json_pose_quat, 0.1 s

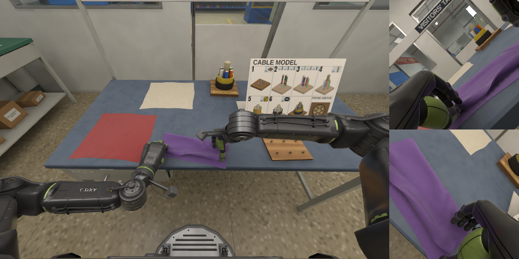R 412 -93 846, -19 -4 -98, 96 18 -19, 60, tips 15 9 125, 21 82 126, 4 85 125, -13 84 122, -26 83 111. L 428 128 821, 63 -1 -78, -76 21 -62, 0, tips 16 -46 121, 22 -57 126, 4 -54 124, -13 -51 122, -28 -53 109. Base. Head 0 48. Camera 101 0 1321, 67 0 -74, 0 -100 0
{"right": {"position": [0.412, -0.093, 0.846], "rotation": [0.061, -0.635, -0.767, 0.075], "gripper": 0.060, "thumb": [0.015, 0.009, 0.125], "index": [0.021, 0.082, 0.126], "middle": [0.004, 0.085, 0.125], "ring": [-0.013, 0.084, 0.122], "little": [-0.026, 0.083, 0.111]}, "left": {"position": [0.428, 0.128, 0.821], "rotation": [0.255, -0.590, 0.736, -0.214], "gripper": 0.000, "thumb": [0.016, -0.046, 0.121], "index": [0.022, -0.057, 0.126], "middle": [0.004, -0.054, 0.124], "ring": [-0.013, -0.051, 0.122], "little": [-0.028, -0.053, 0.109]}, "base": [0.000, 0.000, 0.000], "head": [0.001, 0.837]}

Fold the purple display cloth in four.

{"right": {"position": [0.420, -0.091, 0.849], "rotation": [0.054, -0.649, -0.756, 0.064], "gripper": 0.051, "thumb": [0.015, 0.015, 0.125], "index": [0.021, 0.077, 0.126], "middle": [0.004, 0.078, 0.125], "ring": [-0.013, 0.079, 0.122], "little": [-0.028, 0.080, 0.109]}, "left": {"thumb": [0.017, -0.060, 0.115], "index": [0.020, -0.045, 0.121], "middle": [0.004, -0.051, 0.123]}}
